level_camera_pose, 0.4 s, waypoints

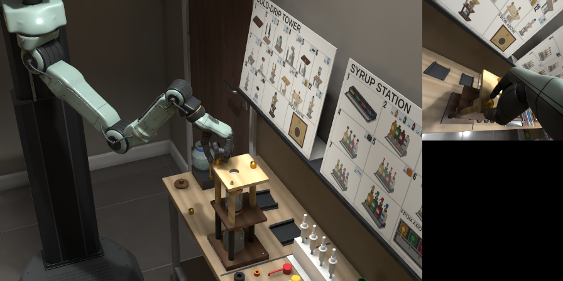R 11 1154 1710, -1 98 -17, 100 0 -4, 15, tips 19 32 149, 21 80 151, 8 53 89, -13 48 79. Base. Camera 1520, -1 54 84, 100 1 0
R503789677499598483600500496015t500500500i500500500m500500500r500500500 B500500500

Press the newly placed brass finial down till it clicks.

R503785677499598483600500496015m500500501
